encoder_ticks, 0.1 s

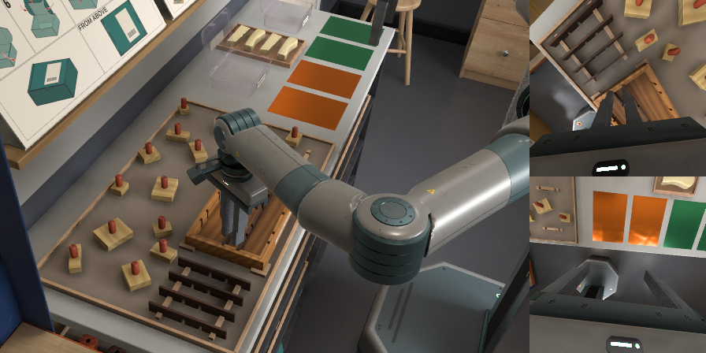R joints 106 45 -85 122 -72 98 -101, 482 -202 261, 0 0 -100, 0 -100 0, 128. L joints 91 67 -97 100 90 -84 99, 571 465 80, 0 0 -100, 91 -41 0, 22. Torso joints 640. Base. Camera 251 1202 953, 25 -70 -66, -91 -40 8
3249,2564,1086,3437,1230,3162,894,128,3086,2808,947,3184,3066,1091,3175,22,640,0,0,2048

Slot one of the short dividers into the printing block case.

3250,2564,1086,3437,1230,3162,894,128,3081,2806,956,3138,3071,1084,2915,22,640,0,0,2048
